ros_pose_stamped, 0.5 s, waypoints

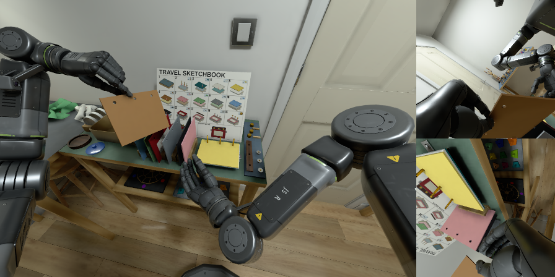R 426 68 932, 75 49 44, 32 31 -90, 12, tips 15 33 124, 21 61 126, 4 60 125, -13 61 122, -27 63 109. L 515 255 1094, 17 -61 -78, 26 79 -56, 0, tips 15 -40 124, 17 -53 125, 6 -45 63, -10 -42 56, -22 -42 51. Base. Head 4 33. Camera 173 8 1259, 73 6 -68, 7 -100 -1
right_pose: {position: {x: 0.4259, y: 0.0682, z: 0.9316}, orientation: {x: -0.454, y: 0.273, z: -0.372, w: 0.762}}
right_gripper: {position: 0.0124}
right_thumb: {thumb_x: 0.0145, thumb_y: 0.0333, thumb_z: 0.1242}
right_index: {index_x: 0.0209, index_y: 0.0610, index_z: 0.1258}
right_middle: {middle_x: 0.0037, middle_y: 0.0604, middle_z: 0.1249}
right_ring: {ring_x: -0.0130, ring_y: 0.0612, ring_z: 0.1218}
right_little: {little_x: -0.0273, little_y: 0.0632, little_z: 0.1095}
left_pose: {position: {x: 0.5150, y: 0.2548, z: 1.0939}, orientation: {x: 0.096, y: 0.938, z: -0.311, w: 0.123}}
left_gripper: {position: 0.0000}
left_thumb: {thumb_x: 0.0146, thumb_y: -0.0403, thumb_z: 0.1242}
left_index: {index_x: 0.0166, index_y: -0.0530, index_z: 0.1253}
left_middle: {middle_x: 0.0065, middle_y: -0.0454, middle_z: 0.0625}
left_ring: {ring_x: -0.0099, ring_y: -0.0420, ring_z: 0.0560}
left_little: {little_x: -0.0219, little_y: -0.0421, little_z: 0.0506}
base: {forward: 0.0000, left: 0.0000, turn_left: 0.000}
head: {pan: 0.068, tilt: 0.571}

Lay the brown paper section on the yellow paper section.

right_pose: {position: {x: 0.4195, y: 0.0941, z: 0.9523}, orientation: {x: -0.388, y: 0.139, z: -0.282, w: 0.866}}
right_gripper: {position: 0.0121}
right_thumb: {thumb_x: 0.0145, thumb_y: 0.0331, thumb_z: 0.1242}
right_middle: {middle_x: 0.0036, middle_y: 0.0604, middle_z: 0.1249}
right_ring: {ring_x: -0.0129, ring_y: 0.0613, ring_z: 0.1218}
right_little: {little_x: -0.0272, little_y: 0.0628, little_z: 0.1095}
left_pose: {position: {x: 0.4800, y: 0.2233, z: 1.0873}, orientation: {x: 0.113, y: 0.874, z: -0.468, w: 0.063}}
left_thumb: {thumb_x: 0.0176, thumb_y: -0.0563, thumb_z: 0.1182}
left_index: {index_x: 0.0193, index_y: -0.0377, index_z: 0.1187}
left_middle: {middle_x: 0.0065, middle_y: -0.0445, middle_z: 0.0629}
left_ring: {ring_x: -0.0099, ring_y: -0.0430, ring_z: 0.0560}
left_little: {little_x: -0.0216, little_y: -0.0421, little_z: 0.0504}
base: {forward: 0.0000, left: 0.0001, turn_left: 0.000}
